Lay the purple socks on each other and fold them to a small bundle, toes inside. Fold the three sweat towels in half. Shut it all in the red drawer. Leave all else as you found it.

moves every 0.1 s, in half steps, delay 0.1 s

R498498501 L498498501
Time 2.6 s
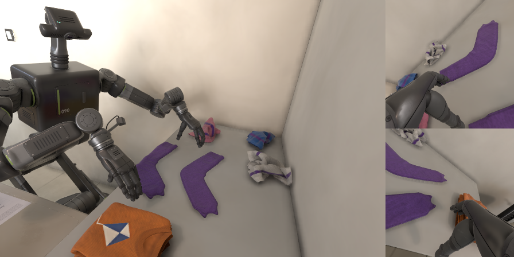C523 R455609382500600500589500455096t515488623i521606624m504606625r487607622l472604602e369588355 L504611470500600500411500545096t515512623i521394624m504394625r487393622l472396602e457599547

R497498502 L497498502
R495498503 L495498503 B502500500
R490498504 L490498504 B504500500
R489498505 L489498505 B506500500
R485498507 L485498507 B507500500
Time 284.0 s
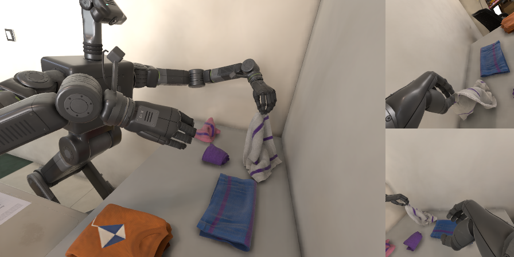C523 R495549367535557574593491463040t515519624i521574626m504574626r487574622l472576609e386558321 L580562467519595475475529592001t516457622i521441625m504441625r487447622l473445609e507549542

L483442507488486500500
L483440505490486500500
L483440505490486500500
L485446505490488502500
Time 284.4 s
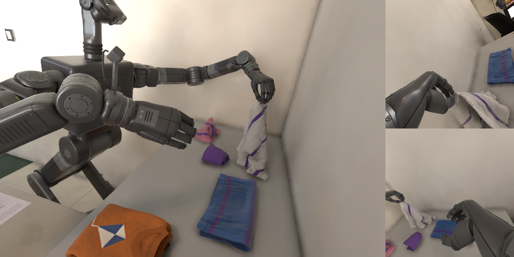C523 R495549367535557574593491463040t515519624i521574626m504574626r487574622l472576609e386558321 L577551468521593470466536587001t515457622i521441625m504441626r487447622l473445609e505547546

L488464504
hold
Lm500508497
hold
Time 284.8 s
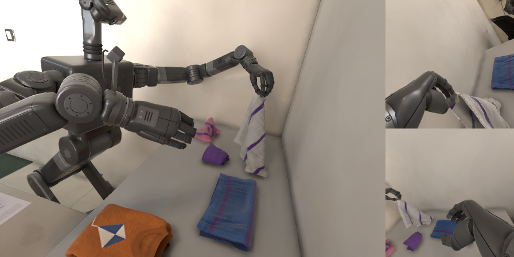C523 R495549367535557574593491463040t515519624i521574626m504574626r487574622l472576609e386558321 L576547468521592468463538585001t515457622i521441625m504441626r487447622l473445609e504546547

hold
hold
hold
hold
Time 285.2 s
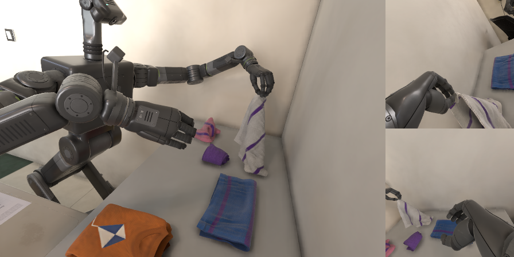C523 R495549367535557574593491463040t515519624i521574626m504574626r487574622l472576609e386558321 L576547468521592468463538585001t515457622i521441625m504441626r487447622l473445609e504546547

L492476503496494499500
L487456504492490499500
L481444505490486500500l500501500
L481446505488486500500
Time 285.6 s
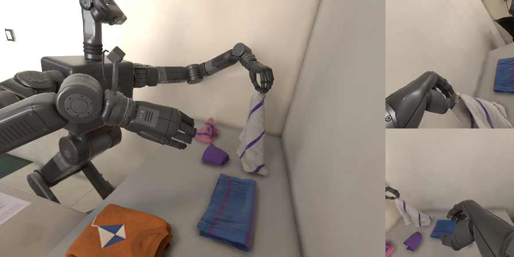C523 R495549367535557574593491463040t515519624i521574626m504574626r487574622l472576609e386558321 L574541469523591465459541581001t515457622i521441625m504441626r487447622l473445609e503544549

L483448505488488500500
L484450503490488502500e490486512
L484452503492488499500e490482512
L482454501493490497500
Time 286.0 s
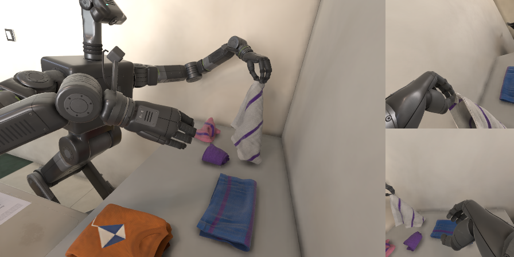C523 R495549367535557574593491463040t515519624i521574626m504574626r487574622l472576609e386558321 L571531469526588461452547574001t515457622i521441625m504441626r487447622l473446609e501542551

L482456501493492497500
L482458499495492495500
L482460499495492495500
L481460497495492495500
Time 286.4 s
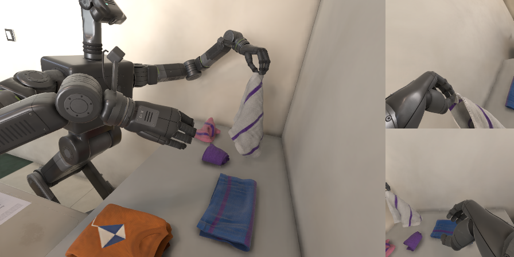C523 R495549367535557574593491463040t515519624i521574626m504574626r487574622l472576609e386558321 L568523469531586460449551569001t515457622i521441625m504441626r487447622l473446609e500540552

L481460497495492497500
L483462495495492497500
L483464495495492497500
L483466493495494495500
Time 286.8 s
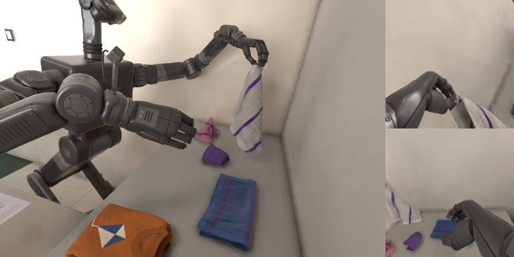C523 R495549367535557574593491463040t515519624i521574626m504574626r487574622l472576609e386558321 L565516468535584459446554565001t515457622i521441625m504441626r487447622l473446609e500538552

L483468493495494495500
L483468493495494497500
L483470493495494497500
L483472493495494497500
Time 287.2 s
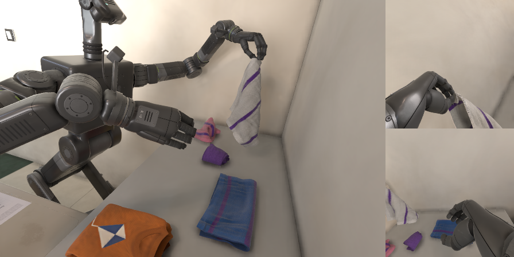C523 R495549367535557574593491463040t515519624i521574626m504574626r487574622l472576609e386558321 L563510466539582458445558561001t515457622i521441625m504441626r487447622l473446609e500536552

L483472493497494496500
L485474492497494496500
L485476494497494496500
L485476494495494497500
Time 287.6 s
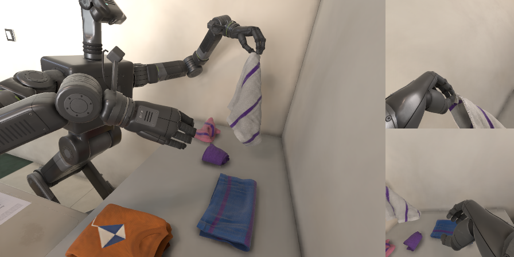C523 R495549367535557574593491463040t515519624i521574626m504574626r487574622l472576609e386558321 L560505465543580458444560557001t515457622i521441625m504441626r487447622l473446609e501535551

L485478494495494497500
L487480492
L487480492498496498500
L489480494497496496500
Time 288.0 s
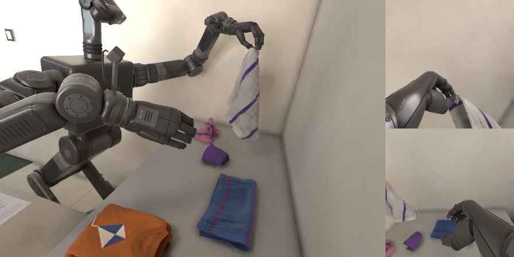C523 R495549367535557574593491463040t515519624i521574626m504574626r487574622l472576609e386558321 L558501463546578457443562554000t515457622i521441625m504441626r487447622l473446609e502533550

L489484494497496496500
L489486496498496498500
hold
hold
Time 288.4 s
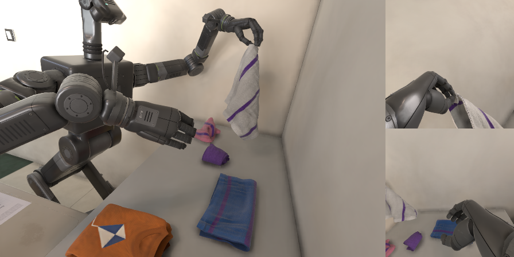C523 R495549367535557574593491463040t515519624i521574626m504574626r487574622l472576609e386558321 L556499462548577457443564551000t515457622i521441625m504441626r487447622l473446609e502532549

L498496500
hold
hold
hold
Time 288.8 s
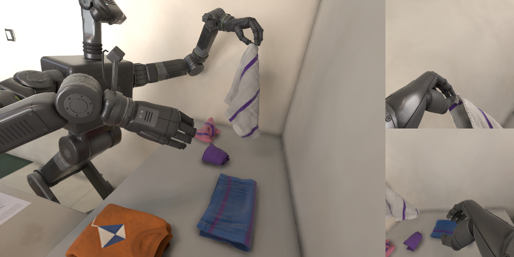C523 R495549367535557574593491463040t515519624i521574626m504574626r487574622l472576609e386558321 L556499462548577457443564551000t515457622i521441625m504441626r487447622l473446609e502532549

hold
hold
hold
hold
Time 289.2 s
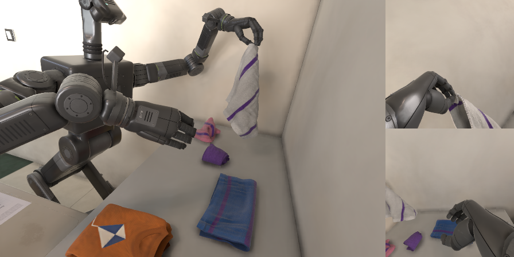C523 R495549367535557574593491463040t515519624i521574626m504574626r487574622l472576609e386558321 L556499462548577457443564551000t515457622i521441625m504441626r487447622l473446609e502532549

hold
hold
hold
hold
